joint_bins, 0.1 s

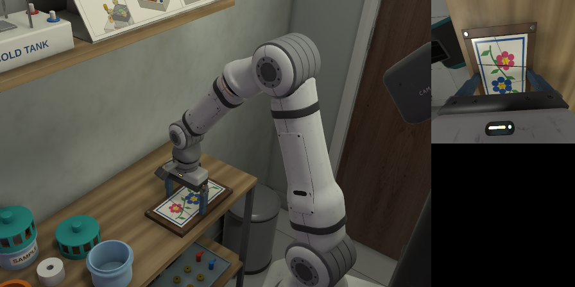R joints 23 17 125 0 38 -99, 439 -158 845, 0 0 -100, 97 -25 0, 105. Torso joints 393. Camera 61 656 1643, 29 -78 -56, -93 -37 5

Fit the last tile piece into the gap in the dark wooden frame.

128 124 127 128 132 128 245 128
